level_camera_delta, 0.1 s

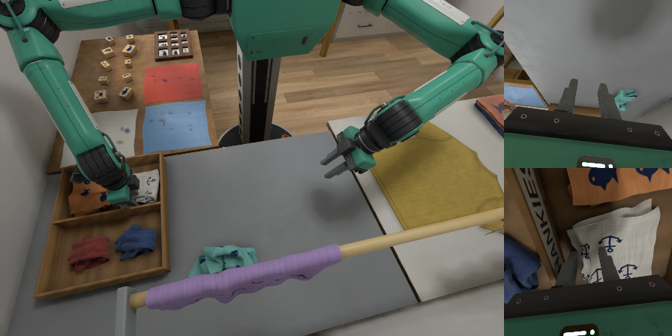R -351 692 306, 0 100 0, -24 0 97, 33. L 229 556 346, -48 88 -4, 10 1 -99, 33. Base. Camera 719, 2 85 52, 100 -3 0

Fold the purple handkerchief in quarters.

R500494499 L500500500500500500500
